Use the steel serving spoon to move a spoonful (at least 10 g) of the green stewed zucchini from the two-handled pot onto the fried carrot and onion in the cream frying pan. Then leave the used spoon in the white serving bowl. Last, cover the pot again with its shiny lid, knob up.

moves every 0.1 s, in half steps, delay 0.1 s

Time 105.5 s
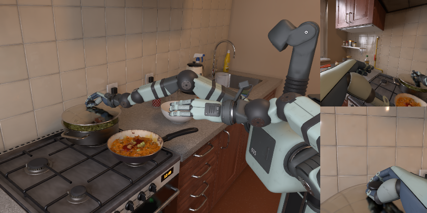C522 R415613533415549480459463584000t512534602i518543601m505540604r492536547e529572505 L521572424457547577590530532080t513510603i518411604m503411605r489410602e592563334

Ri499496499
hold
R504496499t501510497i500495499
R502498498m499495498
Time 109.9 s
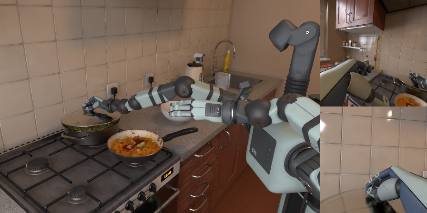C522 R413618531414548484460456580000t513536603i519542604m504537604r492536547e526578503 L521572423457547577590530532080t513510603i518411604m503411605r489410602e592563334

R505514505506500499500
hold
R503508509
hold
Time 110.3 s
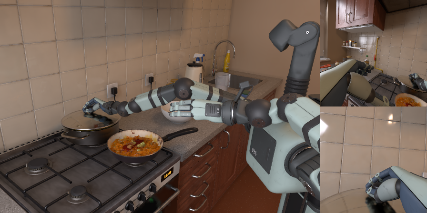C522 R413619530413548486461452578000t513536603i519542604m504537604r492536547e526579502 L521572423457546577590530532080t513510603i518411604m503411605r489410602e592563334

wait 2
R502504510
R503500509
R505492509500500498500
R505486509t501515494
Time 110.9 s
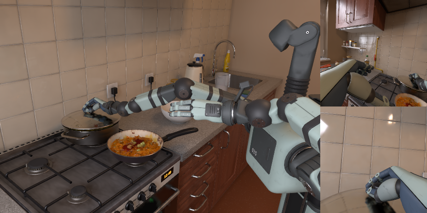C522 R413619530413548486461452578000t513536603i519542604m504536604r492536547e526579502 L521572423457547577590530532080t513510603i518411604m503411605r489410602e592563334

R503484509
R505484509
R505488507t500515494
R505492505
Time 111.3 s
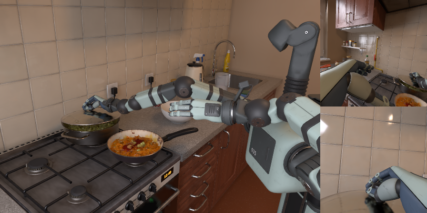C522 R413617531413548486461452578000t513536603i519542604m504536604r492536547e527578502 L521572424457547577590530532080t513510603i518411604m503411605r489410602e592563334

hold
R504496503m499493495
hold
hold
R504494503t501516493i498494498m499494497
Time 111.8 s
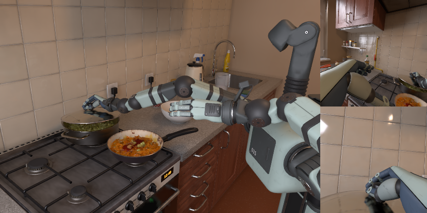C522 R413616532414548486460452578000t514536603i519542604m505536603r492536547e527577503 L521572424457547577590530532080t513510603i518411604m503411605r489410602e592563334

R503490505
R503482507
R503476509
R503474509i499493497
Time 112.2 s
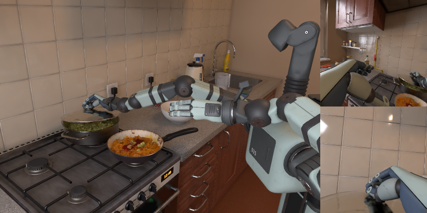C522 R413615532414548486460452578000t513537603i519543605m505535603r492536547e527577503 L521572424457547577590530532080t513510603i518411604m503411605r489410602e592563334

R503476509
R503480505
R504484503m499494496
hold
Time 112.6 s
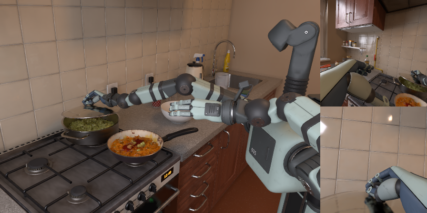C522 R412611534414548486460452578000t513537603i519542605m505535603r492536547e528575504 L521572424457547577590530532080t513510603i518411604m503411605r489410602e592563334

hold
Rt501516493
hold
hold
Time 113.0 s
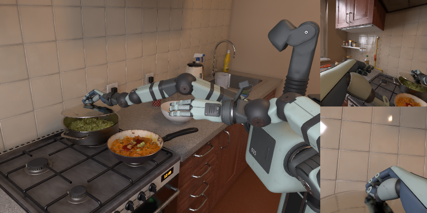C522 R412610535414548486460452578000t514537603i519542605m505535603r492536547e528575504 L521572424457547577590530532080t513510603i518411604m503411605r489410602e592563334

R505498497
R503502494
R503508492
R503512492
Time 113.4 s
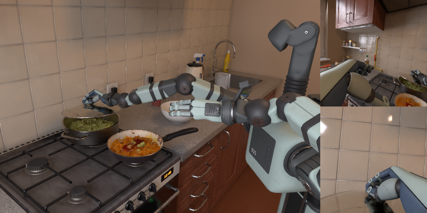C522 R412611534414548486460452578000t514537603i519542605m505535603r492536547e528575504 L521572424457547577590530532080t513510603i518411604m503411605r489410602e592563334

R503510496
R502508500
R504504503
R506504503
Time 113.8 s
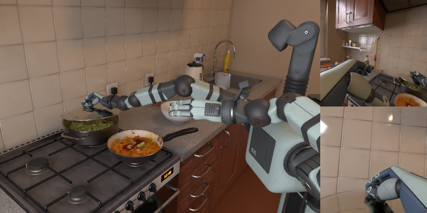C522 R412614533414548486460452578000t514537603i519542605m505535603r492536547e527577504 L521572424457547577590530532080t513510603i518411604m503411605r489410602e592563334

R506502503
R504502501
R504502499
R505504497
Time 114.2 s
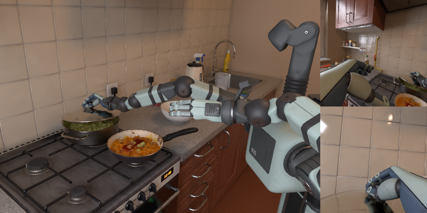C522 R412616534414548486460452578000t514537603i519542605m505535603r492536547e527578504 L521572424457547577590530532080t513510603i518411604m503411605r489410602e592563334

R505508495
R505508493
R505510491e494512487
R505508491
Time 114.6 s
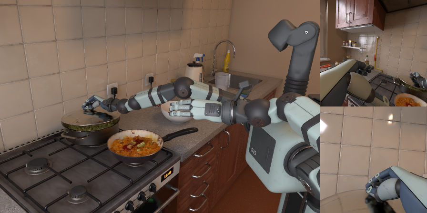C522 R412618533413548486461452578000t514537603i519542605m505535603r492536547e526579504 L521572424457547577590530532080t513510603i518411604m503411605r489410602e592563334

R505508493
R505504497m499493496
R504502499
hold
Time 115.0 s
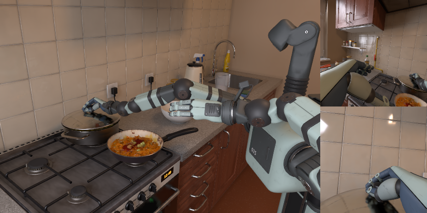C522 R412620532413548486461452578000t513537603i519542605m505536604r492536547e526580502 L521572424457547577590530532080t513510603i518411604m503411605r489410602e592563334

hold
hold
R504500499
R504502499
R504504499
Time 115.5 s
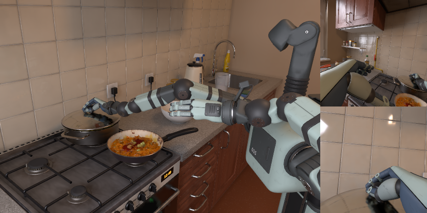C522 R413620531413548486461451578000t513537603i519542604m505536604r492536547e525580502 L521572424457547577590530532080t513510603i518411604m503411605r489410602e592563334

hold
R502502500
R502502500
hold
hold
